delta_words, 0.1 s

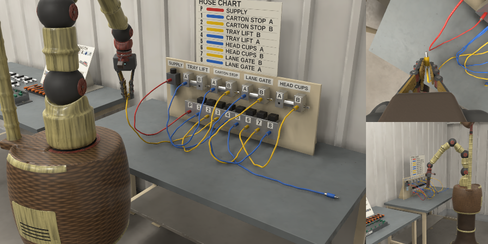R -252 577 1724, 0 99 11, 100 1 -4, 13. Base. Camera 805, -1 38 92, 100 2 0

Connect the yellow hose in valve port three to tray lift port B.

R right 44 up 5 near 42 tipnear 1 cw 7 close 13 B500500500
